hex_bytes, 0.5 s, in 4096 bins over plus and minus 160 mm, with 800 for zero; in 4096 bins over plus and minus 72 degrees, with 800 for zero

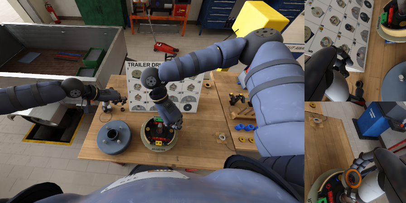R 81 464 208, 1 100 0, 68 0 -73, 38, tips 15 20 124, 24 73 126, 7 73 125, -10 43 56, -22 41 51. L -183 505 300, 2 100 -4, -85 -1 -52, 34, tips 15 -13 109, 16 -80 110, 6 -43 74, -10 -40 66, -21 -39 59. Base. Head -7 56. Camera 1494, 0 83 56, 100 0 0

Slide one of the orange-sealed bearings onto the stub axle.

63E6F08008067FF6BAC1F80080080080080080080080080080080080080080080076387581380B7C87EDA68800800800800800800800800800800800800800800800800800800800800
